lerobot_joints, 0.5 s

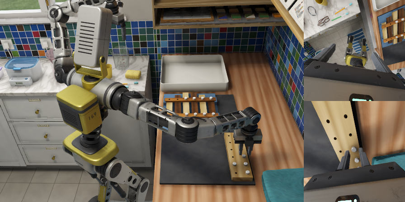R joints 66 98 -75 71 -84 83 -62, 277 -669 71, 0 0 -100, 57 -82 0, 28. L joints 156 26 -111 88 147 -105 58, 322 111 427, 0 0 -100, 0 -100 0, 110. Torso joints 404. Base. Camera -727 -1005 1132, 61 52 -60, 62 -78 -6
{"right_j1.pos": 66.3, "right_j2.pos": 98.0, "right_j3.pos": -74.8, "right_j4.pos": 70.6, "right_j5.pos": -84.3, "right_j6.pos": 83.2, "right_j7.pos": -62.2, "right_grip.pos": 25, "left_j1.pos": 156.1, "left_j2.pos": 26.4, "left_j3.pos": -111.5, "left_j4.pos": 88.3, "left_j5.pos": 147.1, "left_j6.pos": -104.8, "left_j7.pos": 58.0, "left_grip.pos": 100, "t1.pos": 404.2, "forward.pos": 0.0, "left.pos": 0.0, "turn_left.pos": 0.0}

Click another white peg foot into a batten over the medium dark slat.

{"right_j1.pos": 64.7, "right_j2.pos": 97.7, "right_j3.pos": -77.1, "right_j4.pos": 70.8, "right_j5.pos": -82.9, "right_j6.pos": 79.5, "right_j7.pos": -61.7, "right_grip.pos": 25, "left_j1.pos": 156.1, "left_j2.pos": 26.5, "left_j3.pos": -111.5, "left_j4.pos": 88.3, "left_j5.pos": 147.1, "left_j6.pos": -104.8, "left_j7.pos": 58.0, "left_grip.pos": 100, "t1.pos": 404.2, "forward.pos": 0.0, "left.pos": 0.0, "turn_left.pos": 0.0}
